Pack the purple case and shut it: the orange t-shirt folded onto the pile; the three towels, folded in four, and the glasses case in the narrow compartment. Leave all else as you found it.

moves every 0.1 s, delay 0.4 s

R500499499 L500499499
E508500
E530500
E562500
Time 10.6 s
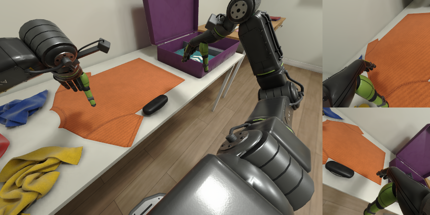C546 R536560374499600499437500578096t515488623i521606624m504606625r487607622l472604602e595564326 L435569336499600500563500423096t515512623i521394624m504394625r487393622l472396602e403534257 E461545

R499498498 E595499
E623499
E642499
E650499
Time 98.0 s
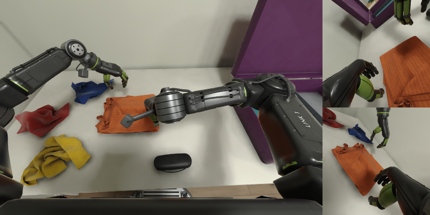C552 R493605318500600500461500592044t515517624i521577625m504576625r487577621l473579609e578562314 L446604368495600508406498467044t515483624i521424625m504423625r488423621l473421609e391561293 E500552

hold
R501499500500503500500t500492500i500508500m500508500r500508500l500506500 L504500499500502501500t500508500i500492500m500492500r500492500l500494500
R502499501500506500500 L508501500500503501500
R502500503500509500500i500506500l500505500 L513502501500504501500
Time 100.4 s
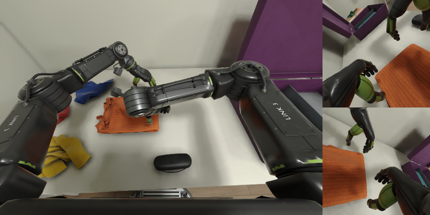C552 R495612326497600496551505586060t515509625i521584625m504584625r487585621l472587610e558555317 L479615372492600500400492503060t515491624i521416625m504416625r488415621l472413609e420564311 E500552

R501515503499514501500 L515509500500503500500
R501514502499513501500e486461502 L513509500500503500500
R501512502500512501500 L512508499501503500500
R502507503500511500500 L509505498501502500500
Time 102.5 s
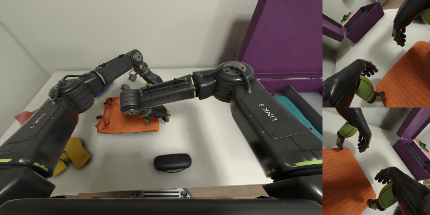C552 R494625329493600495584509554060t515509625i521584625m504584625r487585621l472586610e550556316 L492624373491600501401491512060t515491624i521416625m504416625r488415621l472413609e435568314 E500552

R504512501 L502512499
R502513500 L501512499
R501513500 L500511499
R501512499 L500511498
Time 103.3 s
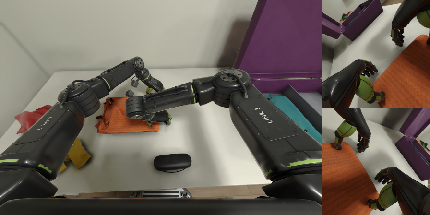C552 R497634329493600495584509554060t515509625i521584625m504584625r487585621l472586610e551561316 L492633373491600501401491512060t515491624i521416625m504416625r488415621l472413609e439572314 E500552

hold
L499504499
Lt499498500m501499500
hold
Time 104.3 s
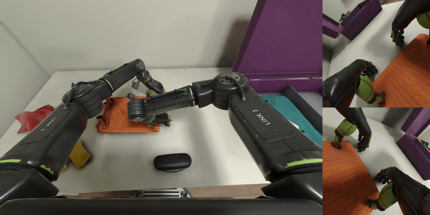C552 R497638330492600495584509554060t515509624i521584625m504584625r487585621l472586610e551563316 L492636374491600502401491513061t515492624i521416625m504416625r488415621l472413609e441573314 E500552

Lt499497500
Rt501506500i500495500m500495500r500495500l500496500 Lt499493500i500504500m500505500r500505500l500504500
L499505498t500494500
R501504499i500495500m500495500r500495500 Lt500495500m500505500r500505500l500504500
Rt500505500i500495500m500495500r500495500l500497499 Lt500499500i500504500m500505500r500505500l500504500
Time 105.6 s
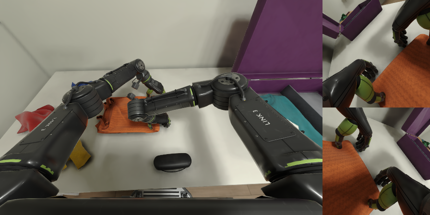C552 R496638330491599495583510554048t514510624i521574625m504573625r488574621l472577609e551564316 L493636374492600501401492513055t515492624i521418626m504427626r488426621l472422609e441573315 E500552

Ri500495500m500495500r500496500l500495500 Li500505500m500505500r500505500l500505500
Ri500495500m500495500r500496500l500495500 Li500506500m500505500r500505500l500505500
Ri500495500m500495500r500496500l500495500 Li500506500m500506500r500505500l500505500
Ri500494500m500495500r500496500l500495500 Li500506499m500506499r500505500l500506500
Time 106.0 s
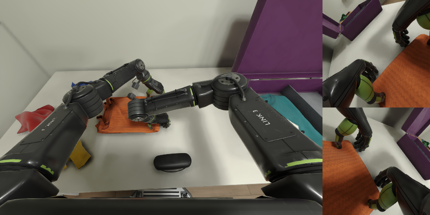C552 R496638330491599495584510554043t514509624i521568625m504567625r488568621l472571609e551564316 L493636374492600501401492513051t515493624i521420626m504433626r488433621l472428609e441573314 E500552

Ri500494500m500495500r500496500l500495500 Li500507499m500506499r500505500l500506500
Ri500494500m500495500r500496500l500495500 Li500506500m500505500r500505500l500506500
Ri500493500m500495500r500496500l500494500 Li500504500m500504500r500505500l500506500
Ri500493499m500495500r500496500l500494500 Li500504500m500505500r500505500l500506500
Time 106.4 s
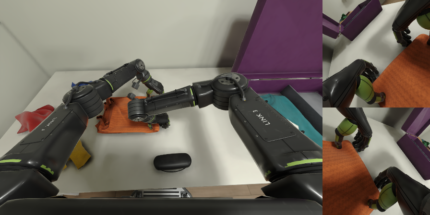C552 R496638330491599495584510554037t515509624i521562626m504560625r488563621l472565609e551564316 L493636374492600501401491513046t515493624i521424626m504440626r488439621l472434610e441573314 E500552

Ri500492498m500495500r500496500l501494500 Li500505500m500505500r500505500l501506500
Ri500493498m500495500r500495500l501494500 Li500505500m500505500r500505500l501506500
Rt501514500i500496499m500498499r500491500l500494500 Li500505500m500505500r500505500l500506500
Rt502530496i499489496m500495497 Li500505500r500503500
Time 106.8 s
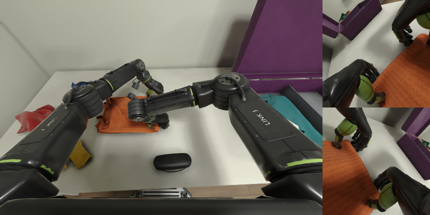C552 R496638330491599495584510554030t514509624i521555626m504554625r488558621l472559609e551564316 L493636374491600502401491513039t515492624i521431625m504446625r488445622l472441610e441573314 E500552

Rt504544489i498482491m501491495 Li500505500
Rt504546485i497479489m501489495 Li500505500
Rt504538485m501491496 Li500505500
Rt504538485 Li500505500
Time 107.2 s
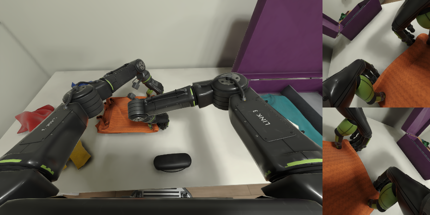C552 R496638330491599495584510554024t515510624i521549625m504549625r487552622l472551610e551564316 L493636374491600502401490513033t515492624i521437625m504451626r488452622l472449610e441573314 E500552

Rt504538485 Li500506500
Rt504539484 Li500506499
Rt504539484 Li500506499
Li500505499
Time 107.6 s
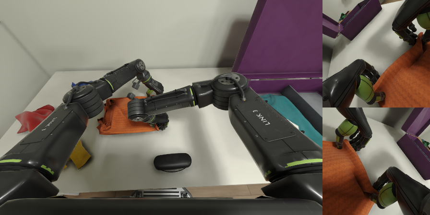C552 R496638330491599495583510554004t516525623i520545624m505544623r488547621l472549609e551564317 L493636374491600502401491513029t515492624i521443626m504453626r488453622l472451610e442573315 E500552

R502502500t504539483 L499502499t500488500i499502499
R501498500 L498498499t501474497i499506497m500504497
R501492499 L498493499t503460492i498513494m501508495
R500485498 L499487498t504453484i498519490m501510493
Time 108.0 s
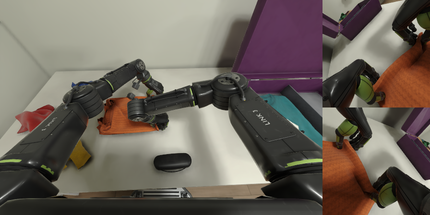C552 R496638330491600495583510554004t516526624i521545624m503544624r488547621l472549609e551564317 L493636374491600502401491513025t515492624i522449625m504453626r488453622l472451610e442573315 E500552

R499479498 L499481498t503462485i498518491m500509495
R498476498 L498477497t503462485i498519490
R497475498501498499500 L496476497500498499500
R497476497501496498500e496482501 L495476498500495498500t504462484
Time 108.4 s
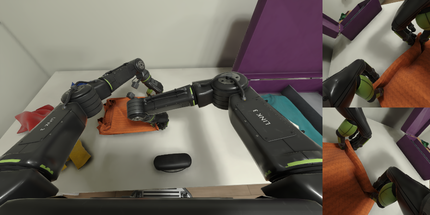C552 R496636330492600495584509554003t516527624i521546624m503544624r488547621l472549609e551563316 L492635374491600501401491513007t516476623i521454624m505455624r488453622l472451610e440573314 E500552

R496475497502495497500e495486500 L494476498500493497500t504462483i498520489
R496476497502495497500e497494500 L493476497500493496500
R496478496502495497500e496498500 L493477497500493496500e480493498
R496480496502495497500 L493480497499494497500
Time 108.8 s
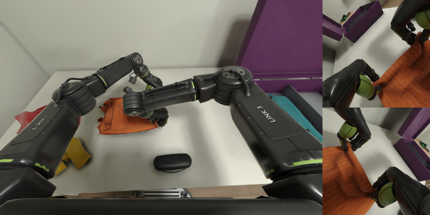C552 R496628329493600495583509554003t516527624i521546624m503545624r488547621l472549609e550558316 L491627373491600501401491512004t516473624i520454624m505454625r488453622l472451610e435570314 E500552

R496480497502495498500 L494479498500495498500
R498486497 L495486497500496498500
R500491497501498499500 L497491498500497499500
hold
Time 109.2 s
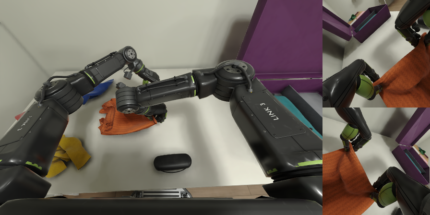C552 R494618328498600498579503561003t516527624i521546624m503545624r488547621l472549609e549554316 L488617372497600500400497501004t515473624i521453624m505454625r488453622l472451610e426567313 E500552

R501498499
hold
hold
hold
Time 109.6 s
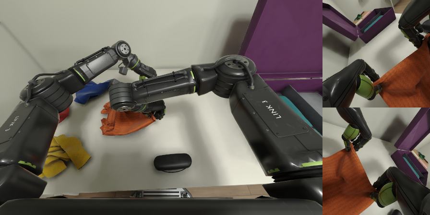C552 R493612328500600500576500565003t516527624i521547624m503545624r488547621l472549609e547551316 L486611371500600500400500496004t515473624i521453624m505454625r488453622l472451610e421564312 E500552

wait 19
L500498499
R501495499e500496500 L500494499e501495500
R501488499e500489500 L501488499e501488500
R501481499e500482500 L501481499e502482501
R501475499e501478500 L501475499e502479501
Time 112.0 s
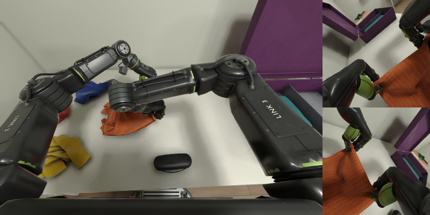C552 R492611328500600500576499566003t516528624i521547624m503545624r488547621l472549609e547551316 L486610371500600500400500495004t515473624i521453624m505454625r488453622l472451610e421564311 E500552

R501473499e501477500 L501473499e502477501
R501475498e501478500 L501474498e502477501
R501477498e500478500 L501476499e502478501
R501479499e500480500 L501479499e502481501
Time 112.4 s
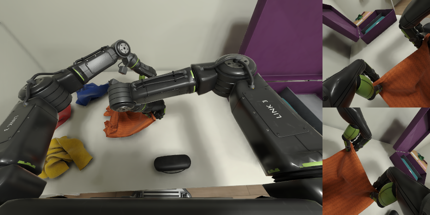C552 R493611328500600500576499566003t516528624i521547624m503545624r488547621l472549609e547550316 L486610371500600500400500495004t515473624i521453624m505454625r488453622l472451610e421564311 E500552

R501482499e500484500 L501482499e503484501
R501481499e501482500 L501481499e502482500
R501480499e501481500 L501480498e502480501
R501478499e501479500 L501478498e502479501
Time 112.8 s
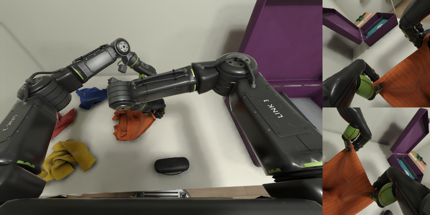C552 R492609328500600500576499566003t516528624i521547624m503545624r488547621l472549609e547550316 L486608371500600500400500495004t515473624i521453624m505454625r488453622l472451610e421564311 E500552

R501480498e500480500 L501480499e503480501
R501486498e500484500 L501485499e503484500
Le502491500
R501498499
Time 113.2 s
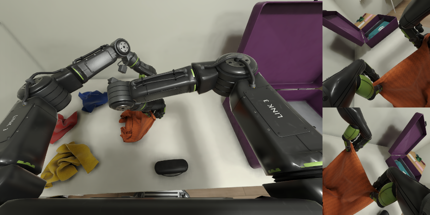C552 R492610328500600500575500566003t516528624i521547624m503545624r488547621l472549609e547551316 L486609371500600500400500495004t515473624i521453624m505454625r488453622l472451610e421565311 E500552

hold
hold
hold
hold
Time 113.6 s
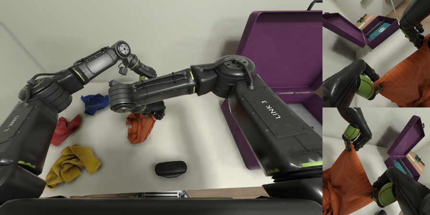C552 R492612328500600500576500566003t516528624i521547624m503545624r488547621l472549609e547551316 L486611371500600500400500495004t515473624i521453624m505454625r488453622l472451610e421564311 E500552

hold
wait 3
R501496499500498500500 L500496499500499499500
R502493499501495500500 L498493499500497499500
R503490499502492499500 L495490499501495498500
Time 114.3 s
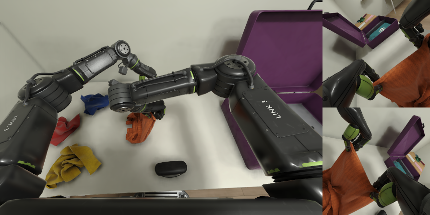C552 R492611328500600500575499566003t516528624i521547624m503545624r488547621l472549609e547551316 L486610371500600500400500495004t515473624i521453624m505454625r488453622l472451610e421564311 E500552

R504487499502489498500 L494488499501493498500
R504485500503488498500e506478499 L492486499501492497500
R504484501503487499500e509471498 L492485500501492497500
R505484502503487498500e508467496 L493484500500492497500
R506483503502487498500e510469495 L493484499500492496500
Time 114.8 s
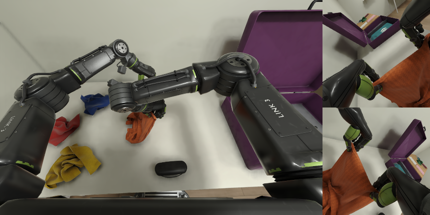C552 R493610328501600501572499569003t517528624i521547625m503545624r488547621l472549609e548549316 L485609371501600500400501492004t515473624i521453624m505454625r488453622l472451610e418563310 E500552

R507483503502487498500e512476495 L493483499501492496500
R507483503503487498500 L493483499501492497500
R507482504503487498500 L493483498501492497500
R506482504503487498500 L493483498501492497500
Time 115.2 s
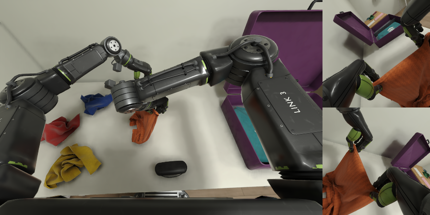C552 R494604329503600506558494581003t517528624i521547625m503545624r488547621l472549609e552538315 L482604372506600502402506481004t515473624i521453624m505454625r487453622l472451610e412562308 E500552

R507482505505488499500 L492483498502492496500
R508482505506488499500 L492482498503490495500
R509482506506489499500 L491482496503489494500
R509482507507489499500 L491482496504490494500
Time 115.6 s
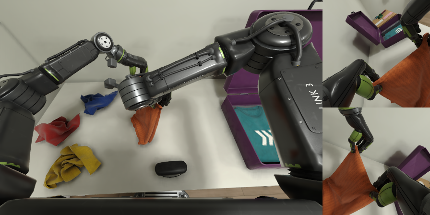C552 R497597331504599510541489590002t518529623i521548625m503545624r488547621l472549609e557529313 L479597372511599504405511470004t514472624i521453624m505454625r487453622l472451610e406560304 E500552

R510481509507489500500 L491482495504490495500
R511481509507488500500t501536484 L492481495504489495500
R512480510507488499500i497478488 L493480495504489494500
R512480511507489499500 L493480494504489494500e486492487
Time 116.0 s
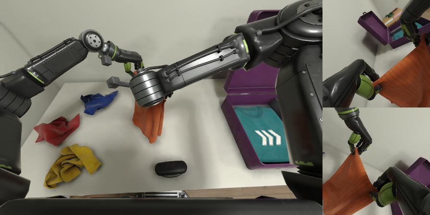C552 R499590334504598518524482595002t519529623i521548625m503545624r488547621l472549609e565524311 L475590371517598509411519457004t514472623i521453624m505453625r487452622l472451610e398559300 E500552

R511480511507489500500 L494480494504489494500
R511481511507489500500 L496480494504490495500
R511479512507489500500 L498480494504489495500
R511479512507490500500 L500480494505489495500
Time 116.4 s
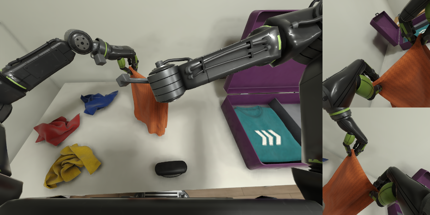C552 R503582339500596529507472596002t519530623i521549625m503545624r488547621l472549609e576521308 L471582370523596518421529446004t514472623i521453624m505453625r487452622l472451610e391558293 E500552

R511479512508491501500 L500480494506489496500
R510479512508491502500 L501479494506489496500
R510479512508491503500 L502478493507489496500
R510478513508492503500 L502478492507489496500
